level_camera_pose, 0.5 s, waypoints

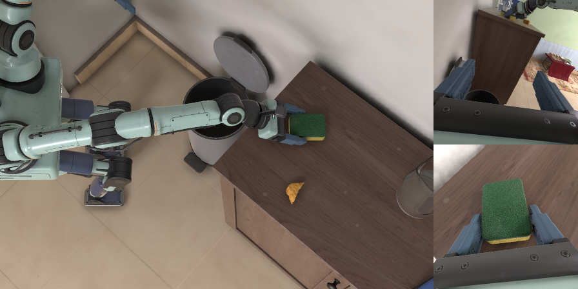R 162 1444 560, 82 57 0, 0 0 -100, 73. L -282 1483 997, 72 7 -70, -68 -14 -72, 94. Camera 2263, -4 94 33, 100 4 0
R540861390582557500500500400073 L430871499572507430432486428094

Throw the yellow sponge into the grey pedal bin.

R539856391583556499499500400054
